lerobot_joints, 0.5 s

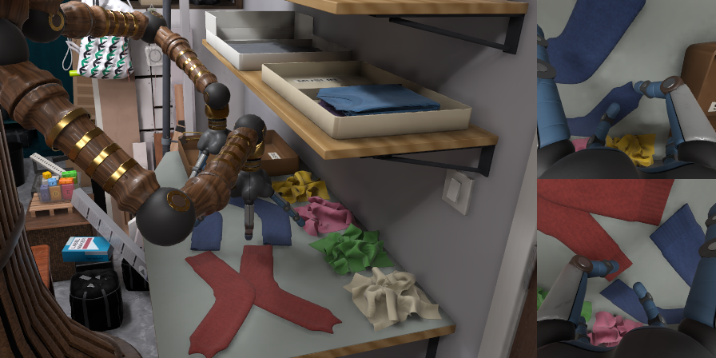R joints 40 53 -90 105 54 -100 -19, 605 -92 865, -1 -1 -100, 16 99 -1, 45, tips 0 -32 179, 146 0 158, 0 32 178, -146 0 158. L joints 53 84 -117 116 72 -69 20, 563 238 869, 0 0 -100, -68 73 0, 44, tips 0 33 179, 146 0 157, 0 -31 179, -146 0 158. Torso joints 401. Camera 379 -1275 1552, 21 89 -41, 98 -22 3
{"right_j1.pos": 40.2, "right_j2.pos": 52.7, "right_j3.pos": -89.9, "right_j4.pos": 105.3, "right_j5.pos": 53.7, "right_j6.pos": -99.6, "right_j7.pos": -18.8, "right_grip.pos": 23, "right_thumb_x.pos": 0.0, "right_thumb_y.pos": -32.2, "right_thumb_z.pos": 178.5, "right_index_x.pos": 145.6, "right_index_y.pos": 0.0, "right_index_z.pos": 157.6, "right_middle_x.pos": 0.0, "right_middle_y.pos": 32.0, "right_middle_z.pos": 178.4, "right_ring_x.pos": -145.6, "right_ring_y.pos": 0.0, "right_ring_z.pos": 157.6, "left_j1.pos": 53.3, "left_j2.pos": 84.1, "left_j3.pos": -116.7, "left_j4.pos": 115.7, "left_j5.pos": 72.2, "left_j6.pos": -68.8, "left_j7.pos": 20.3, "left_grip.pos": 23, "left_thumb_x.pos": 0.0, "left_thumb_y.pos": 32.5, "left_thumb_z.pos": 178.6, "left_index_x.pos": 146.5, "left_index_y.pos": 0.0, "left_index_z.pos": 157.1, "left_middle_x.pos": 0.0, "left_middle_y.pos": -31.5, "left_middle_z.pos": 178.6, "left_ring_x.pos": -145.6, "left_ring_y.pos": 0.0, "left_ring_z.pos": 157.7, "t1.pos": 401.1}

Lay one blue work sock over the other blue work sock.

{"right_j1.pos": 30.5, "right_j2.pos": 55.4, "right_j3.pos": -84.4, "right_j4.pos": 91.9, "right_j5.pos": 55.0, "right_j6.pos": -95.6, "right_j7.pos": -21.5, "right_grip.pos": 23, "right_thumb_x.pos": 0.0, "right_thumb_y.pos": -32.1, "right_thumb_z.pos": 177.9, "right_index_x.pos": 145.8, "right_index_y.pos": 0.0, "right_index_z.pos": 157.4, "right_middle_x.pos": 0.0, "right_middle_y.pos": 32.3, "right_middle_z.pos": 178.4, "right_ring_x.pos": -145.8, "right_ring_y.pos": 0.0, "right_ring_z.pos": 157.4, "left_j1.pos": 51.1, "left_j2.pos": 82.0, "left_j3.pos": -117.0, "left_j4.pos": 109.5, "left_j5.pos": 72.2, "left_j6.pos": -67.6, "left_j7.pos": 17.0, "left_grip.pos": 23, "left_thumb_x.pos": 0.0, "left_thumb_y.pos": 32.2, "left_thumb_z.pos": 178.2, "left_index_x.pos": 146.9, "left_index_y.pos": 0.0, "left_index_z.pos": 157.3, "left_middle_x.pos": 0.0, "left_middle_y.pos": -31.8, "left_middle_z.pos": 178.7, "left_ring_x.pos": -145.7, "left_ring_y.pos": 0.0, "left_ring_z.pos": 158.4, "t1.pos": 401.1}
